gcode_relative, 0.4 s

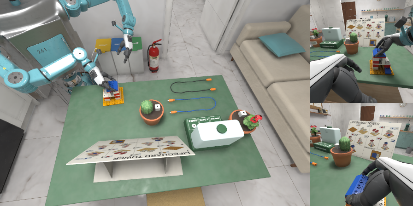R 542 133 110, 35 50 -80, 84 -54 3, 38, tips 21 11 125, 15 83 125, 6 45 63. L 409 301 134, -11 -61 -79, -98 17 0, 53, tips 16 -1 124, 16 -93 125, 6 -44 74. Base. Camera 1071 -59 756, -37 37 -85, 70 72 1

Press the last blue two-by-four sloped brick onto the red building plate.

T1 G91 G1 X2.1 Y2.6 Z7.6 A0.0 B0.0 C0.0 S42.5
T1 M100 (thumb) 1.6 -14.0 1.0
T1 M100 (index) -0.3 14.3 1.1
T2 G91 G1 X0.0 Y0.0 Z0.0 A0.0 B0.0 C0.0 S53.0
